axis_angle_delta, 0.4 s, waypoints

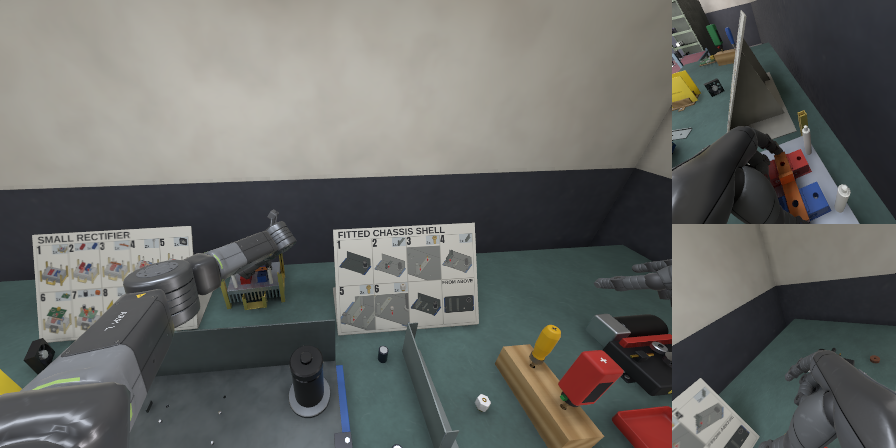R 533 -251 381, 54 55 -64, 71 -70 0, 54, tips 15 0 124, 15 94 125, 6 44 74, -10 40 66, -21 39 59. L 559 548 99, 35 23 -91, 55 -84 0, 58, tips 15 3 125, 15 -96 126, 7 -45 62, -10 -43 56, -22 -42 51. Base. Head 24 31. Camera 66 29 657, 79 36 -51, 41 -91 0

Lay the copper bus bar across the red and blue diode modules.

right position: 0.0 0.0 0.0; gripper: 6.6; thumb: 0.0 -0.7 -0.1; index: 0.6 0.8 0.0; middle: -0.2 1.5 3.3; ring: 0.0 0.0 -0.1; little: 0.0 0.0 0.0
left position: 0.0 0.0 -0.1; rotation: 0.06 0.70 -0.71 0.1; gripper: 4.3; thumb: 0.0 -2.1 0.1; index: 0.1 2.1 0.1; middle: 0.0 0.0 0.0; ring: 0.0 0.0 0.0; little: 0.0 0.0 0.0
